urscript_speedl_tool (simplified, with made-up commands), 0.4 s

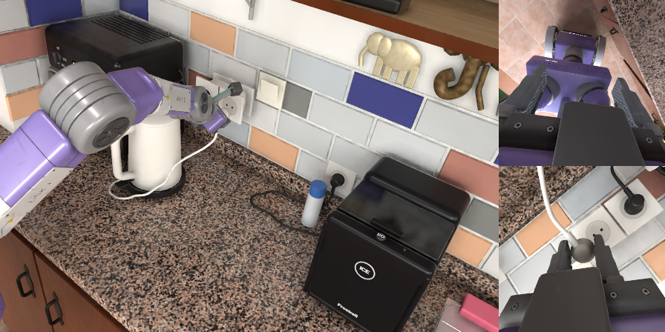R -11 527 936, 29 55 79, -68 -46 57, 34. L -576 375 641, 0 100 0, 99 0 14, 94. Camera 756, 7 58 81, 99 -12 0

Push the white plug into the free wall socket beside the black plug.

right: speedl(in_tool([-0.002, 0.036, 0.030, -0.06, -0.27, -0.01]), a=5)
right: rq_move(255)
left: speedl(in_tool([0.000, 0.000, 0.000, 0.00, 0.00, 0.00]), a=5)
left: rq_move(0)
